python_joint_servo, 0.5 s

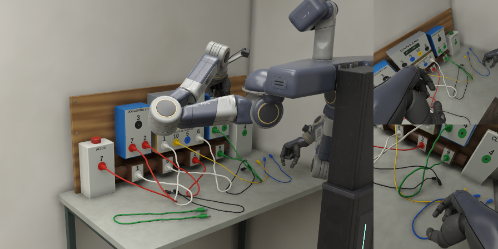R joints 17 12 33 95 34 -99 -46, 399 -338 74, -7 33 -94, 99 17 -1, 13, tips 15 27 124, 16 66 125, 6 44 74, -10 40 66, -22 39 59. L joints 62 91 -45 126 103 -84 51, 341 108 429, -11 -32 -94, -91 41 -3, 13, tips 17 -27 106, 17 -67 108, 6 -43 74, -10 -40 66, -21 -39 60. Torso joints 644. Base. Camera -814 1216 769, 76 -60 -26, -62 -78 1
right.servo_j([0.304, 0.214, 0.581, 1.660, 0.594, -1.728, -0.800])
right.gripper.move(0.013)
right.move_thumb(0.015, 0.027, 0.124)
right.move_index(0.016, 0.066, 0.125)
right.move_middle(0.006, 0.044, 0.074)
right.move_ring(-0.010, 0.040, 0.066)
right.move_little(-0.022, 0.039, 0.059)
left.servo_j([1.084, 1.589, -0.792, 2.192, 1.801, -1.472, 0.894])
left.gripper.move(0.013)
left.move_thumb(0.017, -0.027, 0.106)
left.move_index(0.017, -0.067, 0.108)
left.move_middle(0.006, -0.043, 0.074)
left.move_ring(-0.010, -0.040, 0.066)
left.move_little(-0.021, -0.039, 0.060)
torso.move(0.644)
base.move(0.000, 0.000, 0.000)

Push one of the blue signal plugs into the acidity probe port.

right.servo_j([0.385, 0.318, 0.593, 1.549, 0.559, -1.782, -0.904])
right.move_index(0.015, 0.067, 0.125)
right.move_ring(-0.010, 0.041, 0.066)
right.move_little(-0.021, 0.039, 0.059)
left.move_thumb(0.016, -0.027, 0.106)
left.move_middle(0.006, -0.044, 0.073)
